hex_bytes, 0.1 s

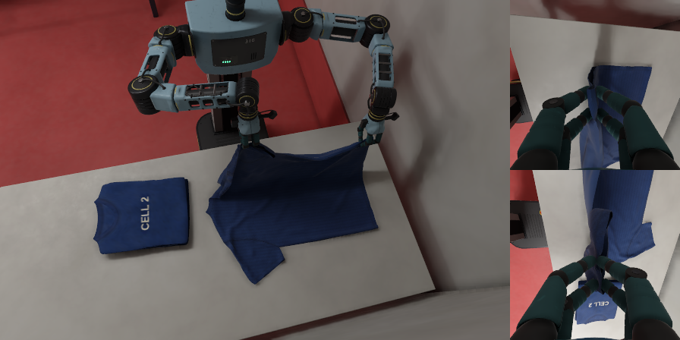R 31 1039 524, 5 98 -20, 22 -20 -95, 0, tips 19 -6 132, 19 9 132, -19 14 130, -19 -2 130. L 483 1154 594, 6 97 -24, 22 -25 -94, 0, tips 19 6 132, 19 -10 132, -19 -8 133, -19 7 132. Base. Camera 1362, 5 93 38, 100 -5 0

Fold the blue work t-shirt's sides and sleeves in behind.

80878E82F800800800FFF8008008008008008008008008008008008008057A482A7E28047FDFF9800800800800800800800800800800800800800800800
